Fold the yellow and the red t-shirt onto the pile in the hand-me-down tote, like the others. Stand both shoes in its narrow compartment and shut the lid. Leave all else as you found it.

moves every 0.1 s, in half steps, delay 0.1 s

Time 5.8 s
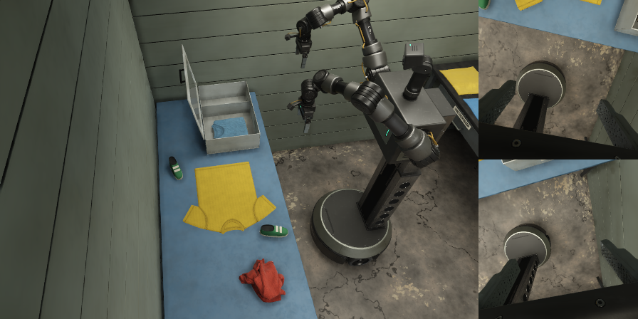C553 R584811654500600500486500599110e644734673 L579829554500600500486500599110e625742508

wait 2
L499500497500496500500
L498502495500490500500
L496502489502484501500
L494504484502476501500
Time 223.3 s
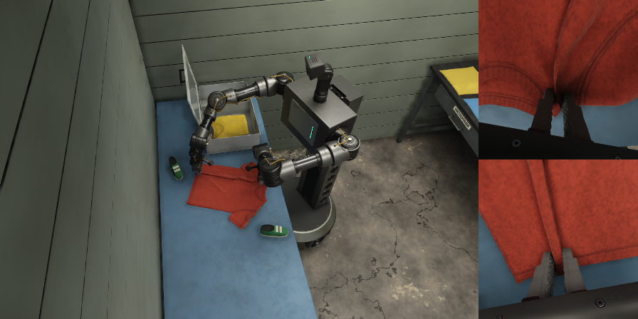C553 R442941557500600500482500402009e470837601 L534941541500600500517500598008e538843488

R500508500 L498506499
hold
R499506502501500498495 L501506498500500500495
hold
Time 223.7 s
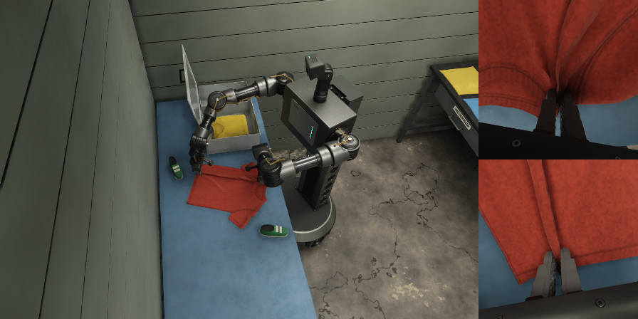C553 R442941557499600500482500402004e471837601 L534941541500600500517500598004e538843488

R499508502 L500504500
hold
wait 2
R500502500 L500500496
R499496497 L499494493
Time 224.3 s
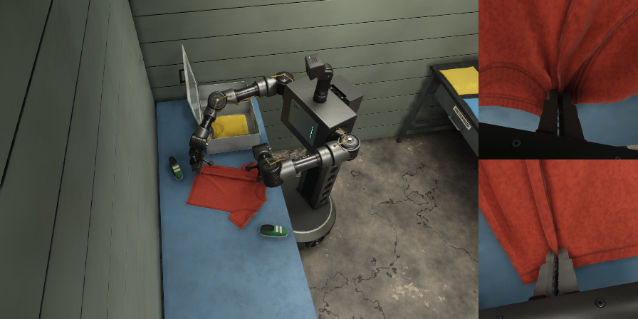C553 R442941557500600500482500402004e471837601 L534941541500600500517500598004e538843488

R497486492 L499482488
R494472489 L499470484
R495458487499502502500 L498458479500502500500
R498450486 L497452474500504500500
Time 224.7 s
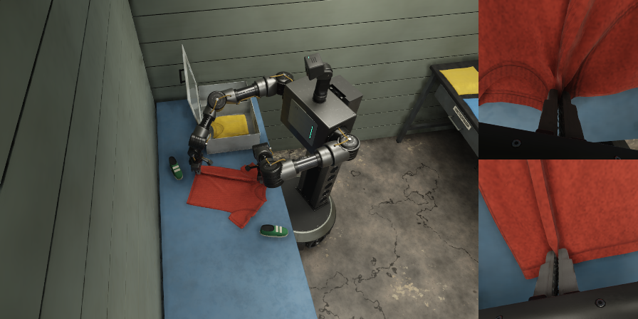C553 R441936556500600500482500402004e471834600 L533935538500600500518500598004e539839484

R500444487500504500500 L497444472500504500500
R500440487501506498500 L498440471500504500500
R501438487500506500500 L499438469498506499500
R504438491500506500500 L499440469498508499500e512442475
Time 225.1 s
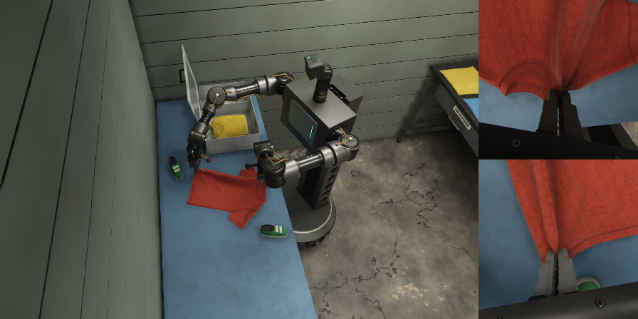C553 R441924553500600500479500402004e470827600 L533924532500600500521500598004e541829478

R504438495500508500500 L500440471501508498500e515442476
R506438496500508500500 L500438471501508498500
R508438497500508500500 L500438471500508500500
R507438499503510499500 L500440471500510500500
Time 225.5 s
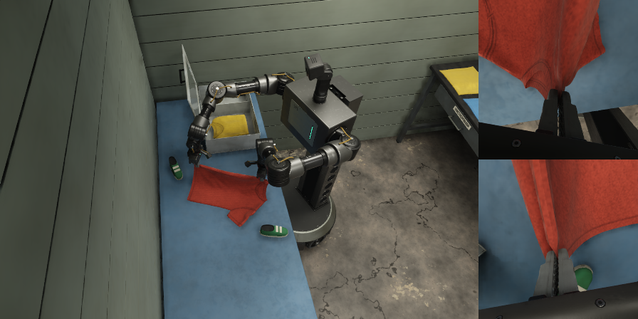C553 R442912552499600500474499404004e470819602 L532911527500600500527500596004e544817473

R510438502501512498500 L500440471500510500500e524428482
R511440505500512500500 L500438471500512500500e527420484
R513440510500512500500 L501438470500512500500e531428481
R516440509500512500500 L503440470501512498500
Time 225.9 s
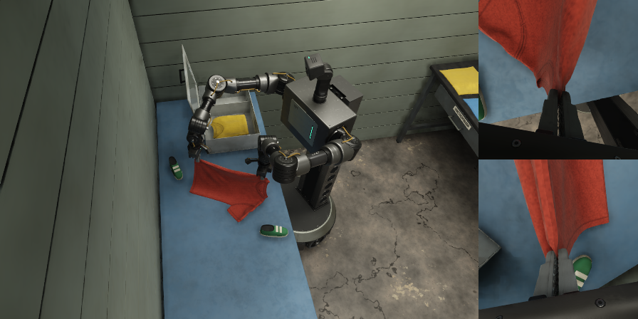C553 R444900553500600500466500406004e471812605 L532899521500600500534500594004e550804468

R516438509500514500500e509444515 L500440467498514499500
R516438509500514500500e511442514 L498440466498516499500
R519438511501516498500e513444515 L498440466500516500500
R520440514501518498500e514446517 L497438463500516500500
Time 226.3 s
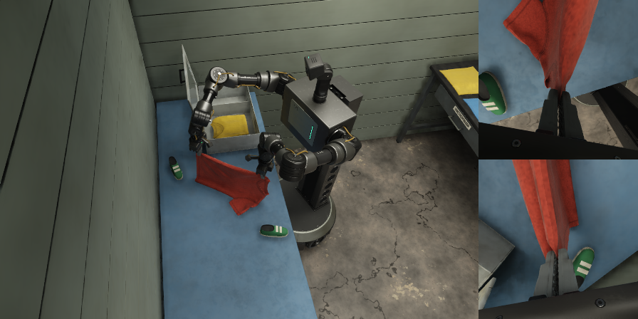C553 R447887555500600500457500410004e472801609 L532887514500600500543500590004e557794464

R522442515500518500500e513450519 L495442463500518500500
R525444514500518500500e511458523 L496444461500518500500
R526450514500518500500e511460523 L494450460500518500500
R528454515501520498500e515456520 L493454457498520499500
